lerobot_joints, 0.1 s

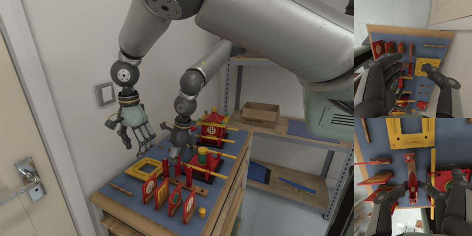R joints 102 -19 -115 74 -66 8 -85, 504 164 132, 18 0 -98, 0 -100 0, 10, tips 0 -15 144, 23 85 142, 0 13 146, -23 85 142. L joints 126 39 -133 94 -69 25 -40, 569 308 249, 0 0 -100, 100 0 0, 45, tips 0 32 145, 23 -30 147, 0 -30 147, -23 -30 147. Torso joints 790. Base. Camera 188 670 556, 48 -79 -39, -86 -51 -5
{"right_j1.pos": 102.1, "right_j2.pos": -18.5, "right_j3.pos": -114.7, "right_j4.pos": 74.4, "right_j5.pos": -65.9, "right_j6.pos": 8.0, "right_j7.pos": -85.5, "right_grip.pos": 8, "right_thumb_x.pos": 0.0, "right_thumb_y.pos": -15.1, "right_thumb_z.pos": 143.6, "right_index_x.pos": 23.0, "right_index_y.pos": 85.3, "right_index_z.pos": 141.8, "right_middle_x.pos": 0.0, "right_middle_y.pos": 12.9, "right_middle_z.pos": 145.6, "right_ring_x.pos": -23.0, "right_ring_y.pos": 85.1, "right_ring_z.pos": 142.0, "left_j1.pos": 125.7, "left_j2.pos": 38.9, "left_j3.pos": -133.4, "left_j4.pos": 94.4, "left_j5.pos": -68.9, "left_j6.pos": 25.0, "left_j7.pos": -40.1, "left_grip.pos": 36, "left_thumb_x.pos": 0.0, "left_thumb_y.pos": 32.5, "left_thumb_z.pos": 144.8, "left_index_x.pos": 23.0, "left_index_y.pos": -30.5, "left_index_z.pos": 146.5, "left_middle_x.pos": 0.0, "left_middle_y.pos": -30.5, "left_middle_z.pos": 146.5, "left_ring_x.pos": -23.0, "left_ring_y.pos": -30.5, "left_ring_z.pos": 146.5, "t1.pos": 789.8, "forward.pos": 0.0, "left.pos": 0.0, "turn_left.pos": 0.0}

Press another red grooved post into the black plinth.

{"right_j1.pos": 105.5, "right_j2.pos": -13.0, "right_j3.pos": -112.1, "right_j4.pos": 81.8, "right_j5.pos": -67.9, "right_j6.pos": 8.3, "right_j7.pos": -84.1, "right_grip.pos": 0, "right_thumb_x.pos": 0.0, "right_thumb_y.pos": 9.8, "right_thumb_z.pos": 130.4, "right_index_x.pos": 23.0, "right_index_y.pos": 81.8, "right_index_z.pos": 143.6, "right_middle_x.pos": 0.0, "right_middle_y.pos": -24.2, "right_middle_z.pos": 122.0, "right_ring_x.pos": -23.0, "right_ring_y.pos": 81.6, "right_ring_z.pos": 143.7, "left_j1.pos": 125.7, "left_j2.pos": 38.8, "left_j3.pos": -133.3, "left_j4.pos": 94.4, "left_j5.pos": -68.9, "left_j6.pos": 25.0, "left_j7.pos": -40.0, "left_grip.pos": 36, "left_thumb_x.pos": 0.0, "left_thumb_y.pos": 31.8, "left_thumb_z.pos": 144.5, "left_index_x.pos": 23.0, "left_index_y.pos": -30.8, "left_index_z.pos": 146.6, "left_middle_x.pos": 0.0, "left_middle_y.pos": -30.8, "left_middle_z.pos": 146.6, "left_ring_x.pos": -23.0, "left_ring_y.pos": -30.8, "left_ring_z.pos": 146.6, "t1.pos": 789.8, "forward.pos": -0.2, "left.pos": 0.1, "turn_left.pos": 0.0}
